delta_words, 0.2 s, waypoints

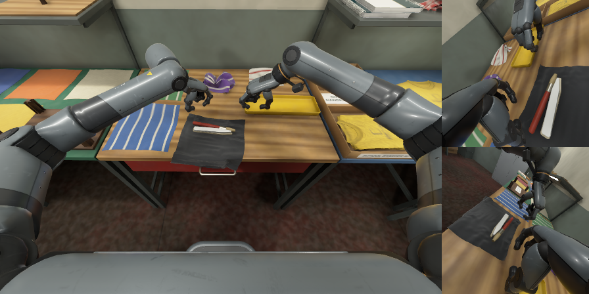R 127 436 488, 0 100 0, -98 0 20, 19, tips 17 21 107, 26 71 109, 6 44 75, -13 40 66. L -88 441 496, -7 99 -7, -68 -10 -73, 19, tips 17 -22 108, 26 -71 109, 6 -44 75, -13 -40 66. Base. Head 0 55. Camera 1305, 0 82 57, 100 0 0

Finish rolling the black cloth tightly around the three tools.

R right 0 tipaway 0 close 1t500501500i500499500m500500499r500500499 L left 11 up 2 away 6 tipaway 1 cw 8 tipright 1 close 1t500501500i500500500m500500500r500500500 B500500500 E501500
